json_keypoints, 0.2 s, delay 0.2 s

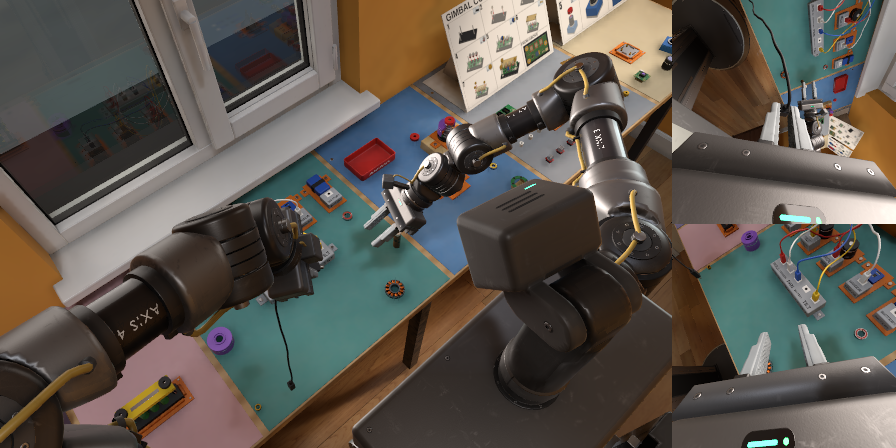R 495 -192 149, 26 66 -71, 93 -37 0, 40. L 363 64 476, 12 -37 -92, 83 -47 30, 13. Base. Camera 32 243 1130, 46 -33 -83, -64 -77 -5
{"right": {"points": [463.7, -270.7, 234.0, 467.4, -180.5, 149.4, 522.9, -202.8, 149.3]}, "left": {"points": [348.9, 108.6, 585.9, 376.9, 56.1, 480.4, 349.6, 71.5, 470.6]}, "base": [0.0, 0.0, 0.000]}

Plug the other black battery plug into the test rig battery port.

{"right": {"points": [464.3, -200.5, 222.0, 451.7, -111.2, 137.4, 510.3, -123.0, 137.3]}, "left": {"points": [381.6, 63.6, 631.8, 405.3, 14.3, 524.5, 388.7, 23.7, 518.4]}, "base": [0.1, 0.0, 0.000]}
